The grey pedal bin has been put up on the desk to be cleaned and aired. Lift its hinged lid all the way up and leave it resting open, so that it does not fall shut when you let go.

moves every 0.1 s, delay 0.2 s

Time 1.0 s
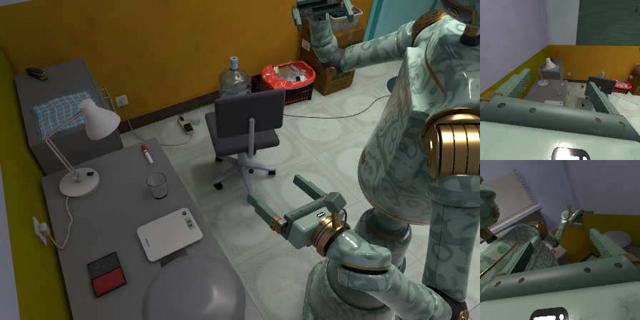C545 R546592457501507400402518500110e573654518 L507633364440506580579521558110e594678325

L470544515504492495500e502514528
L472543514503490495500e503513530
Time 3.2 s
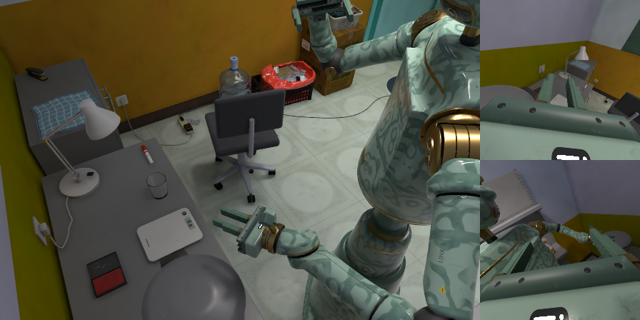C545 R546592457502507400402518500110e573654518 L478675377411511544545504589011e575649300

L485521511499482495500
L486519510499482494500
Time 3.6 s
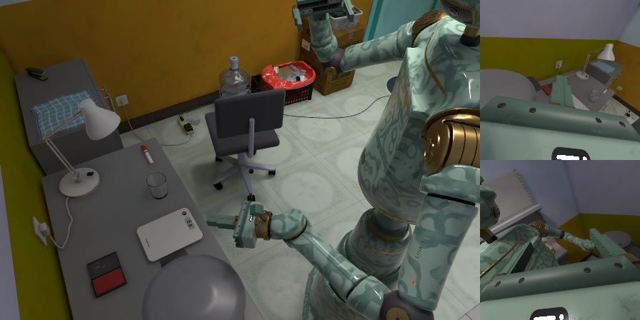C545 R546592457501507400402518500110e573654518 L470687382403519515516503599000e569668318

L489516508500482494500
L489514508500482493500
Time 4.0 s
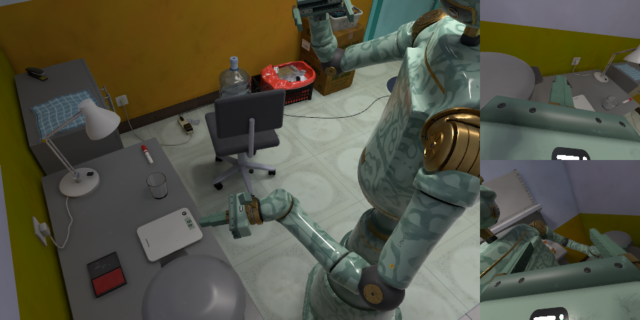C545 R546592457501507400402518500110e573654518 L465694385404527492493503600000e567676333

L491513508502482493500
L492512508503482493500
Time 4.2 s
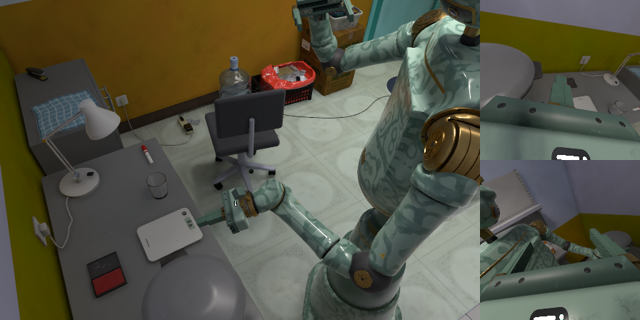C545 R546592457501507400402518500110e573654518 L463697387408532480479503598000e565680344

L492511508503483493500
L492511509503483493500
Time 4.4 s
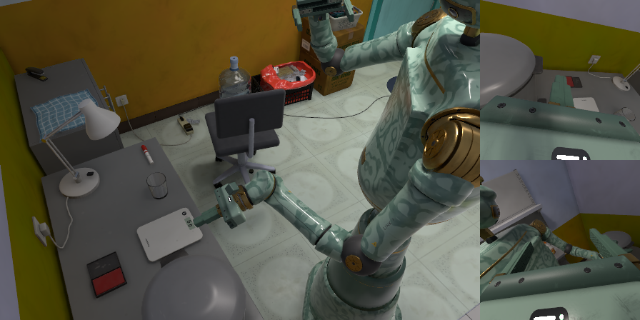C545 R546592457501507400402518500110e573654518 L461701389415539465463502593000e562682360

L492510509504484493500
L494509508504486494500
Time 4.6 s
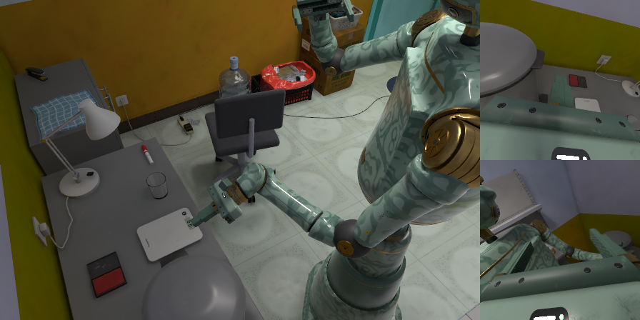C545 R546592457501507400402518500110e573654518 L459703391422544456452503588000e559680370

L496506506503489496500
L498504504502493497500
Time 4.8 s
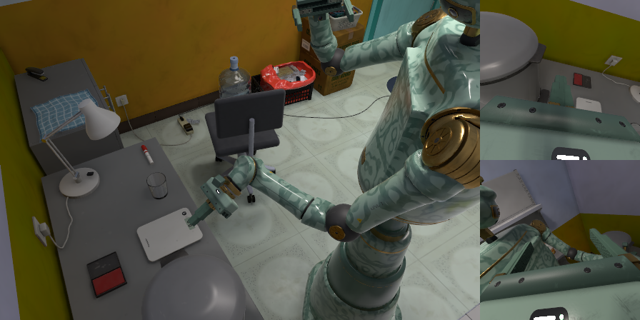C545 R546592457501507400402518500110e573654518 L457705393429549449443502582000e555677378

L499502502502496498500
hold
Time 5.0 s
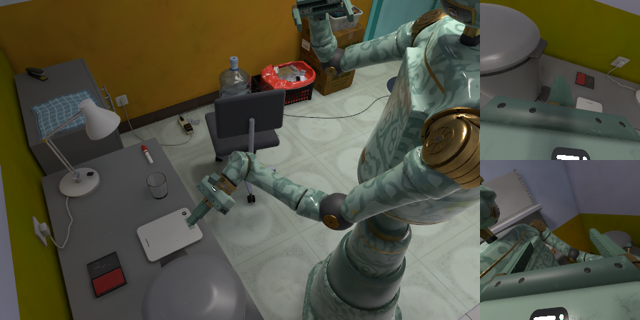C545 R546592457501507400402518500110e573654518 L457707394434551446438503578000e553675383

hold
hold
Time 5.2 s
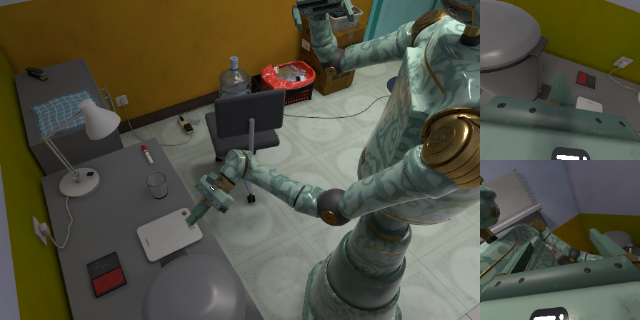C545 R546592457501507400402518500110e573654518 L457707394435552445437502577000e552674383

hold
L499505492500498500500
L497512484501495499500
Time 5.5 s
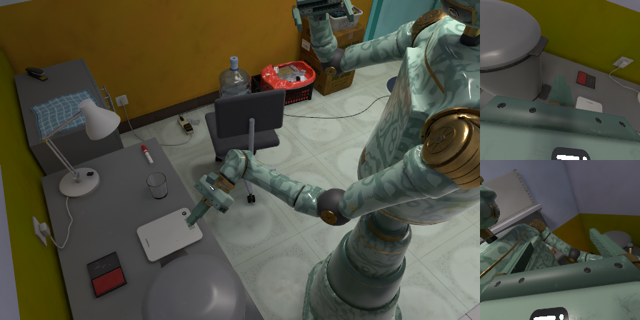C545 R546592457501507400402518500110e573654518 L457707394435552445437502577000e552674384

L495517477502493498500
L493519473503493498500
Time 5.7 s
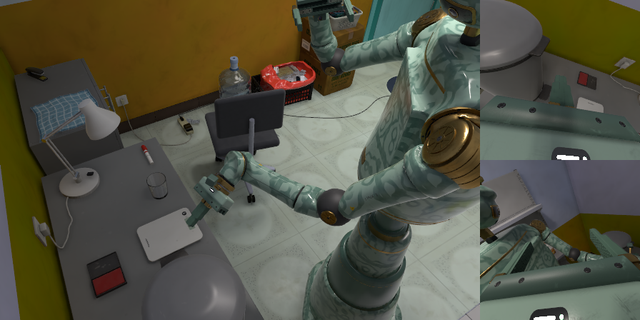C545 R546592457501507400402518500110e573654518 L456709391437553443434502575000e551674383

L493519471503492498500
L493518470503492497500
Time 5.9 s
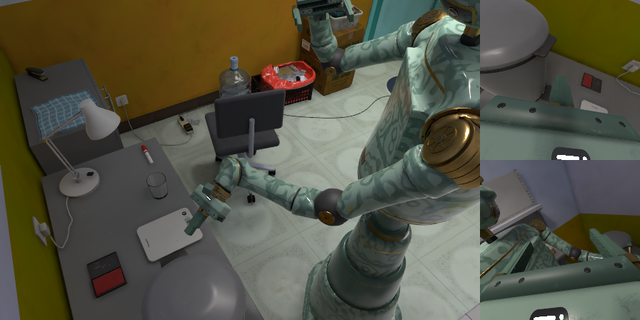C545 R546592457501507400402518500110e573654518 L455712387440555441431502572000e550673383

L493515472502492497500
L493511475502493498500
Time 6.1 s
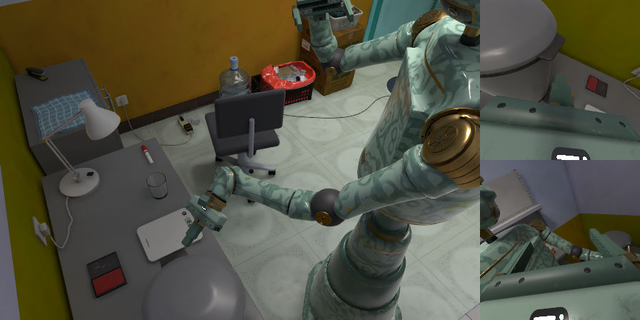C545 R546592457501507400402518500110e573654518 L453718378446558438426502567000e546670381

L495507480502495499500
L497503486501497499500
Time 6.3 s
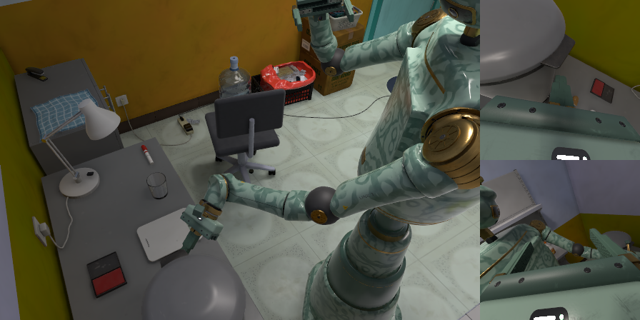C545 R546592457501507400402518500110e573654518 L452720374450559437423502563000e544669381

L499495493
L500487498
